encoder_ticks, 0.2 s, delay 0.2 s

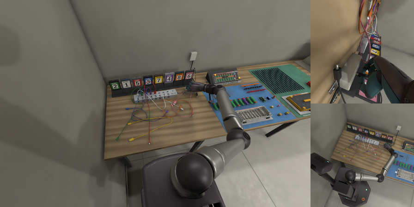R joints 71 112 101 57 -44 59 -157, 681 -279 56, 92 5 -40, -5 100 1, 1, tips 16 35 106, 19 56 108, 7 45 62, -10 43 55, -22 42 51. Torso joints 685. Base. Camera 15 137 763, 60 -12 -79, -19 -98 0
2858,3321,3201,2699,1546,2715,259,1,16,35,106,19,56,108,7,45,62,-10,43,55,-22,42,51,685,0,0,2048

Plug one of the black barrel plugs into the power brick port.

2860,3329,3207,2695,1551,2720,265,0,21,56,92,24,36,92,7,45,62,-11,43,56,-22,42,51,684,0,0,2048
